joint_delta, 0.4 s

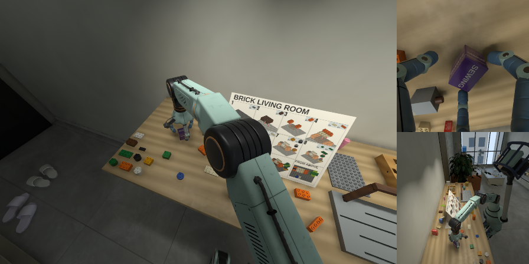R joints -45 52 48 -6 75 5, 465 470 994, 0 0 -100, 76 65 0, 80, tips 0 -48 146, 41 24 147, -41 24 146. Torso joints 281. Base. Head 20 49. Camera 46 237 1529, 62 23 -75, 34 -94 0

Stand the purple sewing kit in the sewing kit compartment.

R500500501500498500490t500505500i496497500m504497500 B500500500
